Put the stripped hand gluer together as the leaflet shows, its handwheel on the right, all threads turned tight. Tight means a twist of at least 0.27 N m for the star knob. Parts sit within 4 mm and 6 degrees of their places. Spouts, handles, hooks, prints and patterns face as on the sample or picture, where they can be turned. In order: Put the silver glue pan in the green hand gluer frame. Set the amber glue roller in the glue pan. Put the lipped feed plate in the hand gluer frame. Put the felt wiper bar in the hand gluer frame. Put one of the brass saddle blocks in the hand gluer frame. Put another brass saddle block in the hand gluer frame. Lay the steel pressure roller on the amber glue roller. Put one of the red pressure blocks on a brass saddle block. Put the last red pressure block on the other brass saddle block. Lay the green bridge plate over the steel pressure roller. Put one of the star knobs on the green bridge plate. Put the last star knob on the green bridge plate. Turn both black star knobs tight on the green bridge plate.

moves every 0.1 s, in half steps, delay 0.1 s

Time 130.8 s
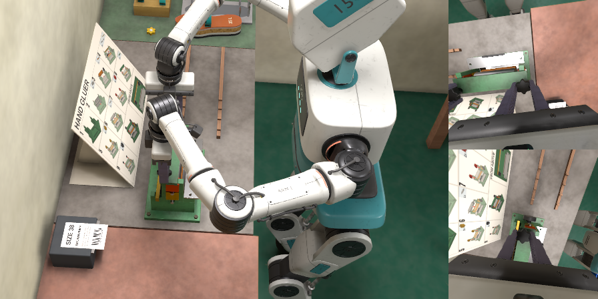C552 R482856555500600500600500493034e522777617 L481856507500600500490500400034e522799445

L500498500500520500500
hold
hold
R500500502500500500515 L500498500500500500515
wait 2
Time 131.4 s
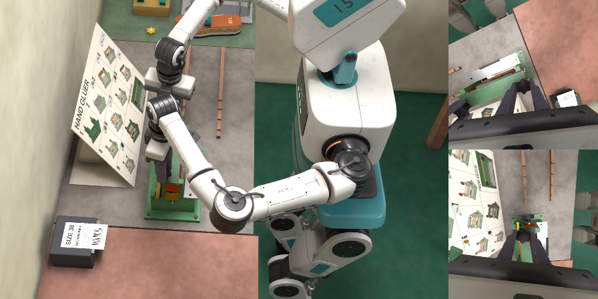C552 R482856555500600500597500474034e523776616 L481856507500600500473500404034e522799445

hold
R500500500
hold
R500500498500474500500 L500502500500476500500
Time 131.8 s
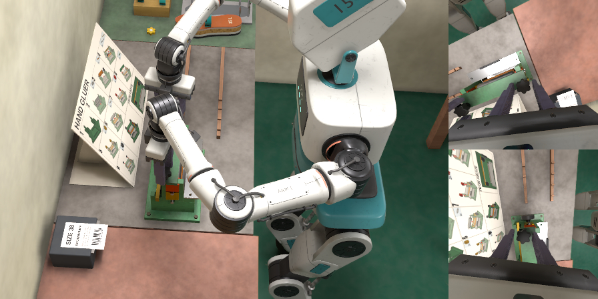C552 R482856555500600500597500474049e523776617 L481856507500600500473500404049e522799445

R500500500500428500500 L500502500500430500500
R500500500500398500500 L500500500500398500500
R500500500500390500500e497514506 L500500500500390500500e502490498
R500500500500390500500 L500500500500388500500
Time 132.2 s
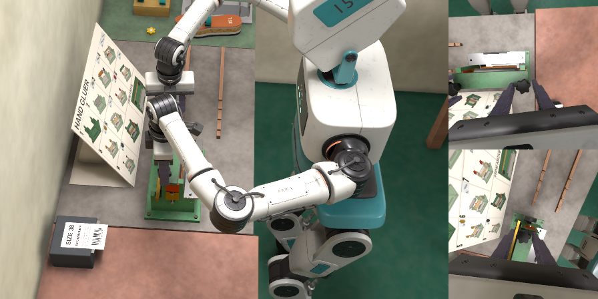C552 R482856555500600500598500521049e522779617 L481856507500600500519500402049e522799445

R500500500500390500500 L500500500500388500500
R500502500500388500500 L500500500500390500500
R498500500500388500500 L500500500502390500500
R500500500500390500500 L500500500502388500500
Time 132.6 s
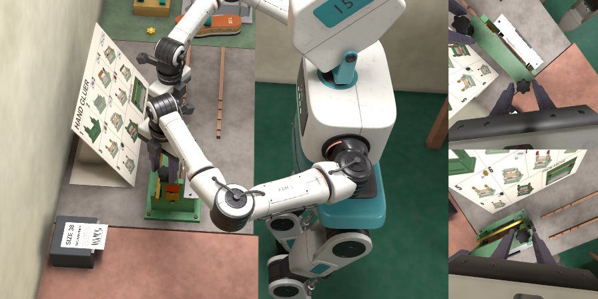C552 R482856555500600500548500588049e521782618 L481856507500600500586500450049e522798445

R500500500500390500500 L500500500500388500500
R500500500500388500500e498508502 L500500500500390500500
R500500500500388500500 L500500500500390500500
R500500500500390500500 L500500500500388500500e502488500
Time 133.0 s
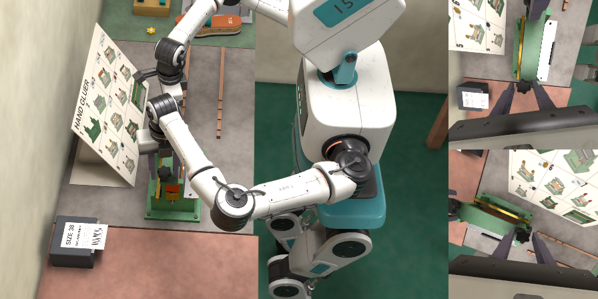C552 R482856555500600500465500594049e520786619 L481856507500600500595500532049e523797445

R500500500500390500500 L500500500500388500500
R500500500500388500500 L500498500500390500500
R500500498500388500500 L500500500500390500500
R500502500500390500500 L500500500500388500500
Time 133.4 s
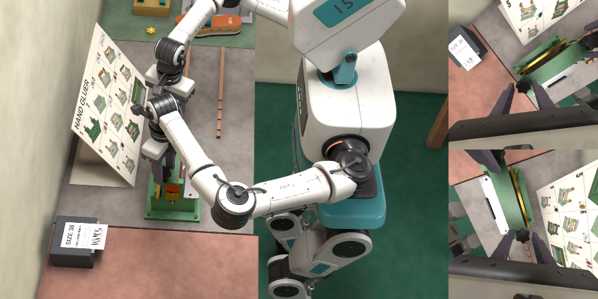C552 R482856555500600500406500535049e520789620 L481856507500600500538500593049e523795445

R500500500500390498500e498508500 L500500500500388500500
R500500500500388500500 L500500500500390500500
R500500500500388500500 L500500500500390500500
R500500502500390500500 L500500500500388500500e502486502
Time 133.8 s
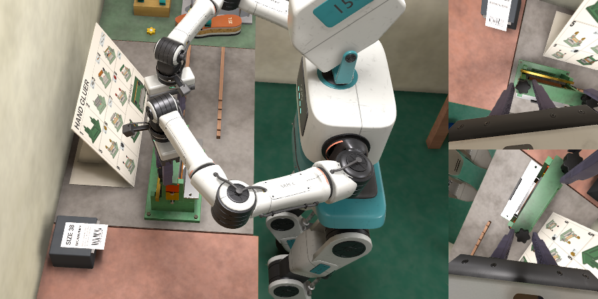C552 R482856555500600500412500452049e519791620 L481856507500600500455500589049e523794445

R500500500500390500500 L500500500500388500500
R500500500500414500460 L500500500500414500460
R500500500500460500460 L500500500500460500460
R500500500500490500460 L500500500500490500460
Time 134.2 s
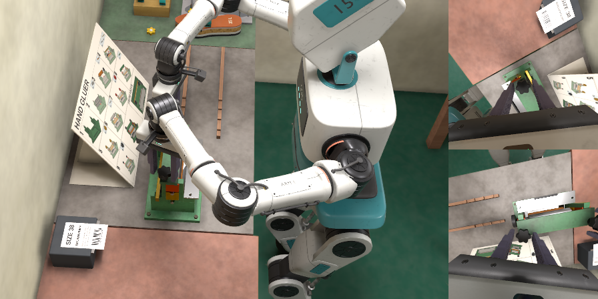C552 R482856555500600500471500404049e519793620 L481856507500600500405500531049e524791445

hold
R500500500502500500460 L500500500500502500460
hold
R500500500500526500500 L500500500500526500500
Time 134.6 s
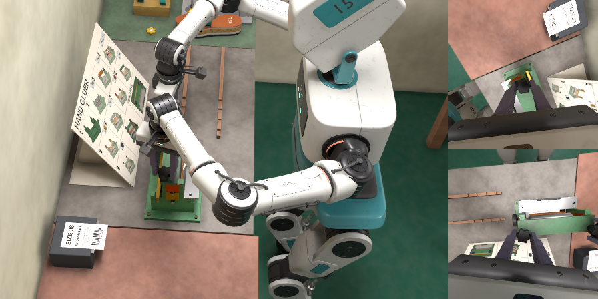C552 R482856555500600500475500403038e519794620 L481856507500600500404500527038e524791445

R500500500500574500500e502484498 L500500500500572500500
R500500500500604500500 L500500500500604500500
R500500500500612500500 L500500500500612500500
R500500500500612500500 L500500500500612500500
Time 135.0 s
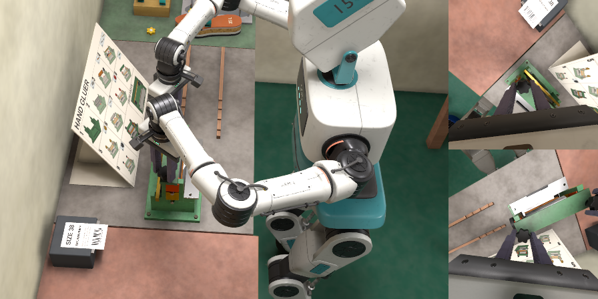C552 R482856555500600500433500425038e519791620 L481856507500600500427500568038e523793445

R500500500500612500500 L500500500500612500500
R500500500500614500500 L500500500500614500500
R500500500500614500500 L500500500500614500500
R498500500500612500500 L500500500500612500500
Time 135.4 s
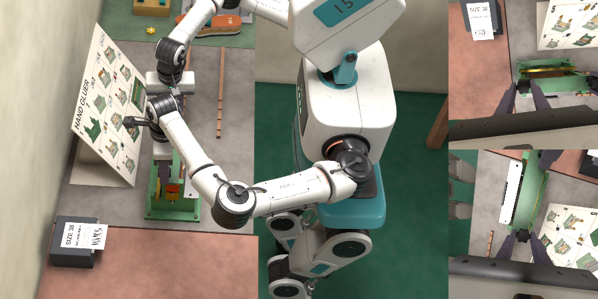C552 R482856555500600500400500503038e519790620 L481856507500600500505500600038e523795445

R498500500500612500500e502484496 L500500500500612500500e500500500
R498500500500614500500 L500500500500614500500
R498500500500614500500 L500500500500614500500
R498500500500614500500 L500500498500612500500
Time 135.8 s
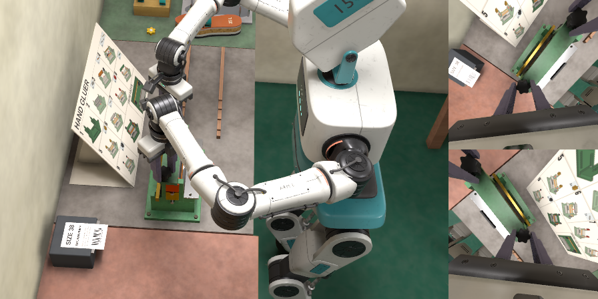C552 R482856555500600500446500584038e520786619 L481856507500600500586500551038e523796445

R498500500500614500500 L500500498500612500500
R498500500500612500500e504482496 L500500498500614500500
R498500500500612500500 L500500498500614500500
R498500502500614500500 L500500498500612500500
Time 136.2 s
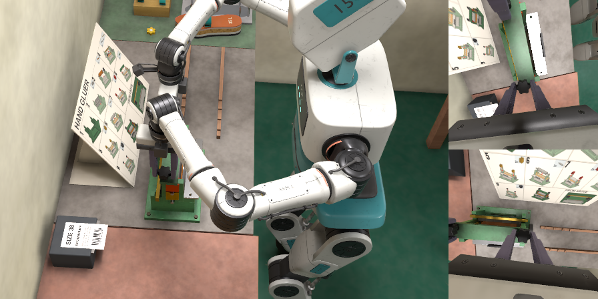C552 R482856555500600500519500598038e521784619 L481856507500600500598500478038e523797445

R498500502500614500500 L498500500500612500500
R498500502500614500500 L498500500500614500500
R498500502500614500500e509478495 L498500498500614500500
R498500502500612500500 L498500498500612500500
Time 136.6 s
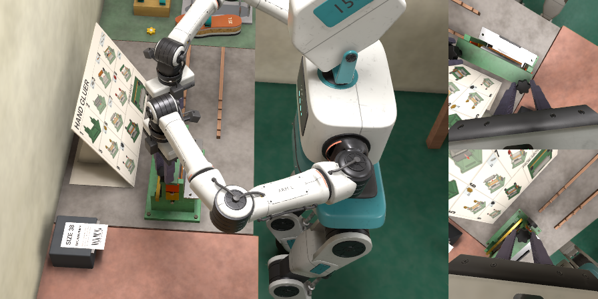C552 R482856554500600500588500548038e521780618 L481856507500600500546500411038e522799445

R498500502500612500500 L498500500500612500500e500500500
R500500502500588500500 L498500500500586500500
R500500502500542500500 L498500500500540500500
L498500500500510500500
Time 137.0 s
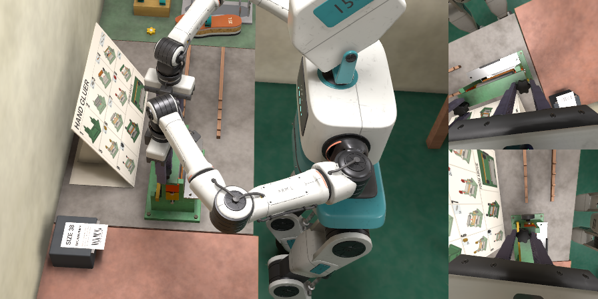C552 R482856554500600500596500472038e523776616 L481856507500600500470500405038e522799445

hold
hold
R500500502500500500511 L498500500500500500511
hold
hold
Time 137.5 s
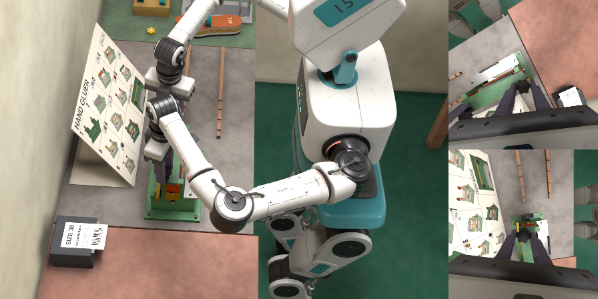C552 R482856554500600500594500467038e523776616 L481856507500600500465500407038e522800445

hold
hold
hold
R500500500500474500500 L502500500500474500500
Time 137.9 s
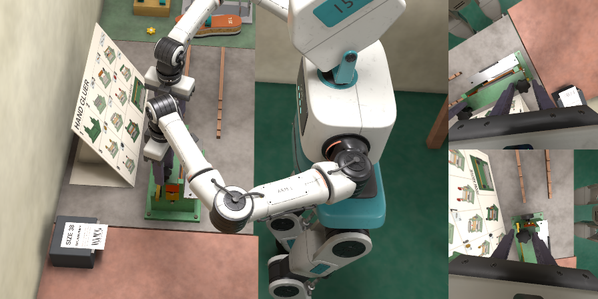C552 R482856555500600500594500467049e523776616 L481856507500600500465500406049e522799445

R500500500500428500500 L502500500500428500500
R500500500500398500500 L500500500500398500500
R500500500500390500500 L500500500500390500500
R500500500500390500500 L500500500500388500500e502490498
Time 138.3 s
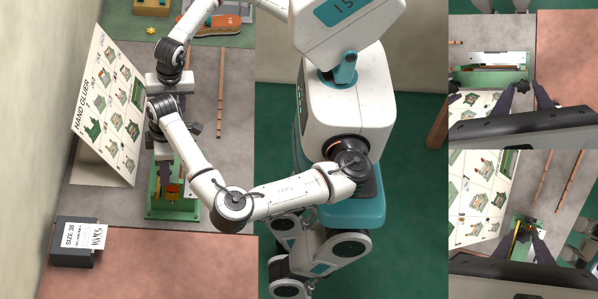C552 R482856555500600500594500534049e522780618 L481856507500600500532500405049e522799445

R500500500500390502500 L500500500500388500500
R500500500500388500500 L500500500500390500500
R500500500500388500500 L500500500500390500500
R500502500500390500500 L500500500502388500500
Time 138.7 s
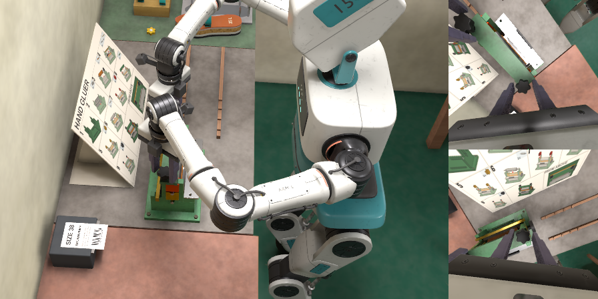C552 R482856555500600500545500589049e521783618 L481856507500600500588500452049e522798445

R500500500500390500500e498510502 L500500500502388500500
R500500500500388500500 L500500500500390500500
R500500500500388500500 L500500500500390500500
R500500500500390500500 L500500502500388500500e502488500
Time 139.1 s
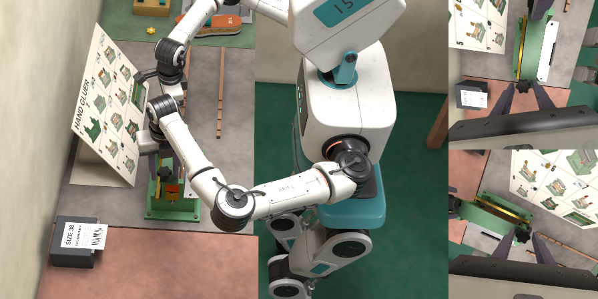C552 R482856555500600500462500593049e520786619 L481856507500600500594500535049e523797445

R500500498500390500500 L500500500500388500500
R500500500500388500500 L500498500500390500500
R500500500500388500500 L500500500500390500500
R500500500500388500500e498506500 L500500500500388500500
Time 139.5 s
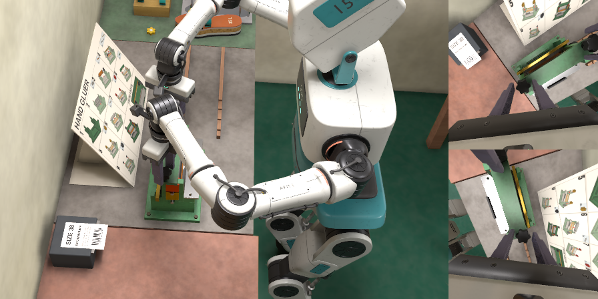C552 R482856555500600500405500532049e520789620 L481856507500600500535500594049e523795445

R500500500500390500500 L500500500500388500500
R500500500500390500500 L500500500500388500500
R500502500500388498500 L500500500500390500500
R500500500500388500500 L500500500500390500500
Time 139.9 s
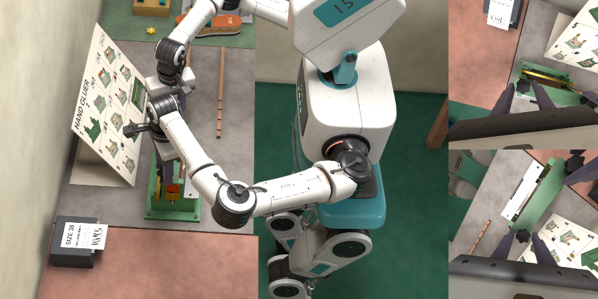C552 R482856555500600500414500450049e519791620 L481856507500600500451500587049e523794445

R500500500500390500500 L500500500500388500500e502484502
R500500500500416500460 L500500500500414500460
R500500500500460500460 L500500500500460500460
R500500500500490500460 L500500500500490498460
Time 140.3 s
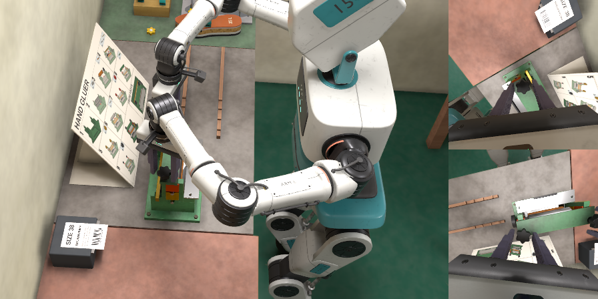C552 R482856555500600500466500406049e519793620 L481856507500600500407500536049e524791445

hold
L500500500500502500490
R500500500500500500465 L500500500500502500490
L500500500500500500490
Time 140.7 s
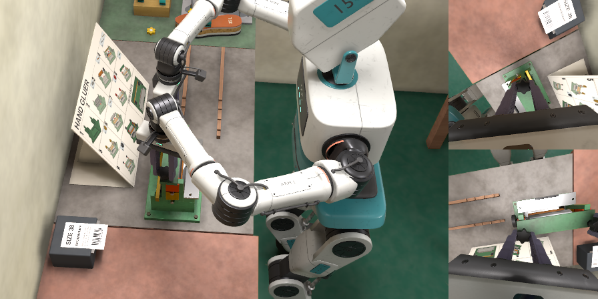C552 R482856555500600500468500405034e519793620 L481856507500600500406500535034e524791445

hold
R500500500500526500500 L500500500500526500500
R500500500500572500500 L500500500500572500500
R500500500500602500500e502486498 L500500500500602500500
R500500500500610500500 L500500500500610500500
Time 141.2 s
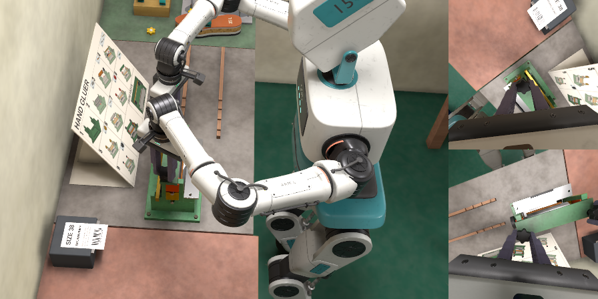C552 R482856555500600500444500417034e519793620 L481856507500600500418500557034e523792445

R500500500500610500500 L500500500500610500500
R500500500500610500500 L500500500500610500500
R500500500500612500500 L500500500500612500500
R500500500500612500500e504484500 L500500500500612500500
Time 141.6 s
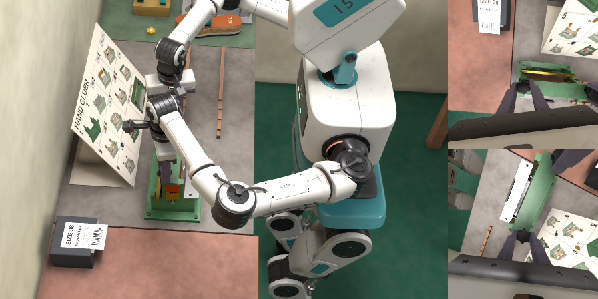C552 R482856555500600500400500497034e519790620 L481856507500600500500500600034e523795445

R500500500500612500500 L500500500500612500500
R498500500500612500500 L500500500500612500500
R498500500500612500500 L500500500500610500500
R498500500500612500500 L500500500500610500500
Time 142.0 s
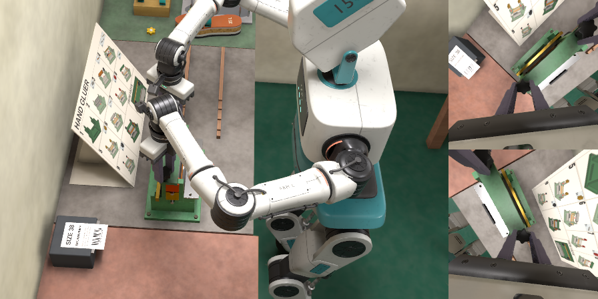C552 R482856555500600500425500567034e520788620 L481856507500600500568500573034e523796445

R498500500500610500500 L500500500500612500500
R498500500500610500500e504482496 L500500500500612500500e500500500
R498500500500612500500 L500500500500612500500
R498500500500612500500 L500500500500612500500
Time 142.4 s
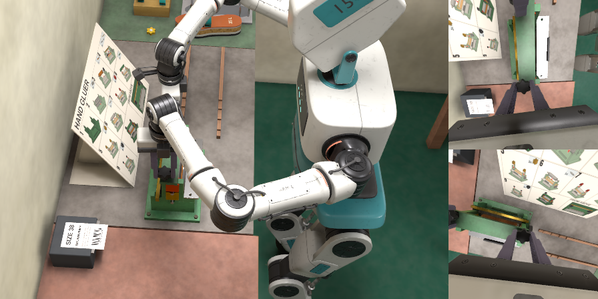C552 R482856555500600500501500600034e520785619 L481856507500600500600500497034e523797445

R498500500500612500500 L500500500500612500500
R498500502500612500500 L500500500500612500500
R498500502500612500500 L500500500500610500500
R498500502500612500500e507478495 L500500500500610500500
